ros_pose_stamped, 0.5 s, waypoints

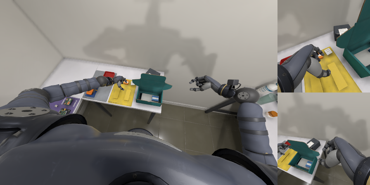R 471 -239 289, -2 71 -71, 100 3 0, 18, tips 15 24 124, 16 70 125, 6 44 75, -10 40 66, -22 39 60. L 498 223 92, -3 -44 -90, -100 6 0, 39, tips 15 -9 124, 15 -84 125, 6 -44 74, -10 -40 66, -22 -40 59. Base. Head 12 62. Camera 112 14 768, 45 10 -89, 21 -98 0
right_pose: {position: {x: 0.4710, y: -0.2385, z: 0.2893}, orientation: {x: -0.642, y: -0.664, z: -0.268, w: 0.274}}
right_gripper: {position: 0.0177}
right_thumb: {thumb_x: 0.0151, thumb_y: 0.0240, thumb_z: 0.1240}
right_index: {index_x: 0.0157, index_y: 0.0698, index_z: 0.1249}
right_middle: {middle_x: 0.0061, middle_y: 0.0437, middle_z: 0.0746}
right_ring: {ring_x: -0.0101, ring_y: 0.0401, ring_z: 0.0656}
right_little: {little_x: -0.0215, little_y: 0.0392, little_z: 0.0600}
left_pose: {position: {x: 0.4982, y: 0.2227, z: 0.0919}, orientation: {x: 0.669, y: -0.709, z: 0.152, w: 0.164}}
left_gripper: {position: 0.0395}
left_thumb: {thumb_x: 0.0146, thumb_y: -0.0093, thumb_z: 0.1240}
left_index: {index_x: 0.0149, index_y: -0.0840, index_z: 0.1253}
left_middle: {middle_x: 0.0064, middle_y: -0.0435, middle_z: 0.0743}
left_ring: {ring_x: -0.0098, ring_y: -0.0399, ring_z: 0.0661}
left_little: {little_x: -0.0215, little_y: -0.0395, little_z: 0.0592}
base: {forward: 0.0000, left: 0.0000, turn_left: 0.000}
head: {pan: 0.214, tilt: 1.089}

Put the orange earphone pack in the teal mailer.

right_pose: {position: {x: 0.4715, y: -0.2390, z: 0.2889}, orientation: {x: -0.642, y: -0.664, z: -0.268, w: 0.274}}
right_gripper: {position: 0.0175}
right_thumb: {thumb_x: 0.0152, thumb_y: 0.0237, thumb_z: 0.1240}
right_index: {index_x: 0.0155, index_y: 0.0699, index_z: 0.1249}
right_middle: {middle_x: 0.0060, middle_y: 0.0438, middle_z: 0.0741}
right_ring: {ring_x: -0.0101, ring_y: 0.0402, ring_z: 0.0654}
right_little: {little_x: -0.0208, little_y: 0.0393, little_z: 0.0596}
left_pose: {position: {x: 0.5749, y: 0.2416, z: 0.0710}, orientation: {x: 0.666, y: -0.709, z: 0.160, w: 0.171}}
left_gripper: {position: 0.0393}
left_thumb: {thumb_x: 0.0146, thumb_y: -0.0094, thumb_z: 0.1241}
left_index: {index_x: 0.0150, index_y: -0.0836, index_z: 0.1253}
left_middle: {middle_x: 0.0064, middle_y: -0.0436, middle_z: 0.0739}
left_ring: {ring_x: -0.0099, ring_y: -0.0398, ring_z: 0.0661}
left_little: {little_x: -0.0209, little_y: -0.0397, little_z: 0.0587}
